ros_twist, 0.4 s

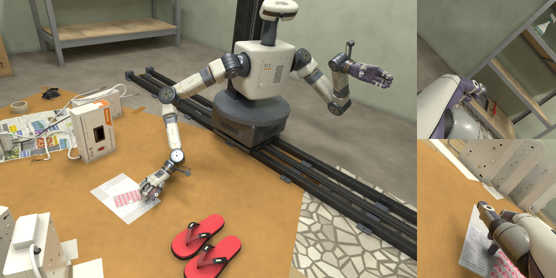R 304 -705 10, 13 -35 -93, 34 -86 37, 0, tips 65 95 80, 23 80 105, 4 69 126, -13 78 106, -32 68 91. L 539 197 589, 81 -58 -7, -58 -81 -4, 96, tips 15 12 123, 21 -106 124, 4 -106 125, -13 -107 122, -28 -104 102. Base. Camera 1221 -936 962, -74 40 -55, 44 90 7

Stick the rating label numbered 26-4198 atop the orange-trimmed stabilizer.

right_twist: {linear: {x: -0.025, y: 0.106, z: 0.000}, angular: {x: 0.00, y: 0.00, z: 0.00}}
right_gripper: {position: 0.000}
right_thumb: {thumb_x: 0.000, thumb_y: 0.000, thumb_z: 0.000}
right_index: {index_x: 0.000, index_y: 0.000, index_z: 0.000}
right_middle: {middle_x: 0.000, middle_y: 0.000, middle_z: 0.000}
right_ring: {ring_x: 0.000, ring_y: 0.000, ring_z: 0.000}
right_little: {little_x: 0.000, little_y: 0.000, little_z: 0.000}
left_twist: {linear: {x: 0.000, y: 0.000, z: 0.000}, angular: {x: 0.00, y: 0.00, z: 0.00}}
left_gripper: {position: 0.096}
left_thumb: {thumb_x: 0.000, thumb_y: 0.000, thumb_z: 0.000}
left_index: {index_x: 0.000, index_y: 0.000, index_z: 0.000}
left_middle: {middle_x: 0.000, middle_y: 0.000, middle_z: 0.000}
left_ring: {ring_x: 0.000, ring_y: 0.000, ring_z: 0.000}
left_little: {little_x: 0.000, little_y: 0.000, little_z: 0.000}
cmd_vel: {linear: {x: 0.000, y: 0.000}, angular: {z: 0.000}}
